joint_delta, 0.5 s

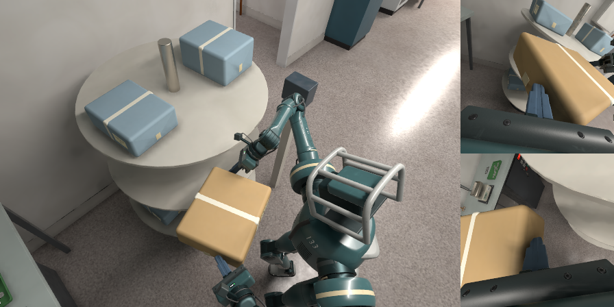R joints -19 110 60 135 -79 72 82, 380 -219 392, 65 20 -73, -14 -92 -37, 0. L joints 69 64 -41 127 -79 49 15, 425 107 400, 44 -83 -34, -82 -53 24, 0. Torso joints 383. Camera 398 337 1266, -2 -60 -80, -100 2 0

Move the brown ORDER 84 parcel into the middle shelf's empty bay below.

R497505510496513477494500 L507479496502496496510501 T448
